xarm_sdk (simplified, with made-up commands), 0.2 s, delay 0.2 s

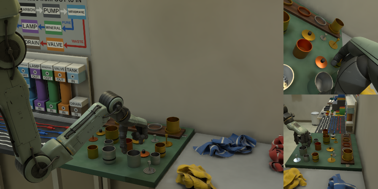R 553 -69 88, 1 0 -100, 100 -2 1, 50, tips 20 9 148, 19 103 150, 8 52 89, -13 48 80. Base. Camera -595 -1107 895, 71 61 -36, 64 -77 -4
arm.set_servo_cartesian([552.9, -68.8, 88.5, 179.6, 0.0, 88.7])
arm.set_gripper_position(366)
arm.move_thumb(19.5, 8.9, 148.4)
arm.move_index(19.3, 103.0, 149.8)
arm.move_middle(7.9, 52.3, 89.2)
arm.move_ring(-13.3, 48.4, 79.7)
base.move(0.0, 0.0, 0.0)

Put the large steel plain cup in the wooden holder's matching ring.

arm.set_servo_cartesian([548.5, -69.5, 82.2, 180.1, 0.0, 88.8])
arm.set_gripper_position(368)
arm.move_thumb(19.7, 8.6, 148.4)
arm.move_index(19.3, 103.2, 149.8)
arm.move_middle(7.9, 52.7, 88.8)
arm.move_ring(-13.5, 48.7, 79.3)
base.move(0.1, 0.0, 0.0)
